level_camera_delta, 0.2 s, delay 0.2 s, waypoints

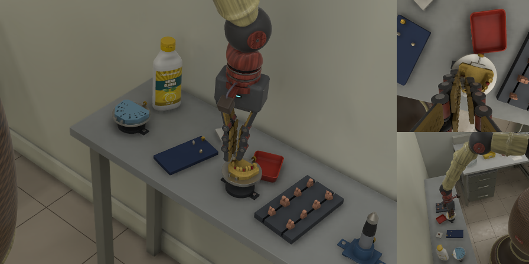R 116 850 1009, 1 100 1, 93 0 -38, 8. Camera 947, 3 63 78, 100 -5 0

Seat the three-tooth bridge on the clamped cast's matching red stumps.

R499507500500500500498
